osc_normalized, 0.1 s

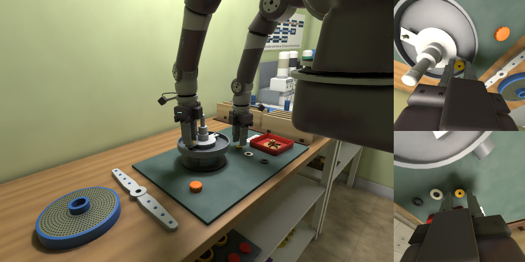R 473 -165 911, 0 0 -100, 96 -27 0, 36. L 510 66 980, -1 -2 -100, -33 94 -2, 27. Base. Camera -6 497 1266, 69 -62 -36, -68 -74 -3

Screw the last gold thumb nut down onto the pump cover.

[0.000, -0.003, 0.000, 0.000, 0.000, 0.000, 0.24, 0.000, 0.000, 0.000, 0.000, -0.001, -0.009, 0.16, 0.000, 0.000, 0.000]
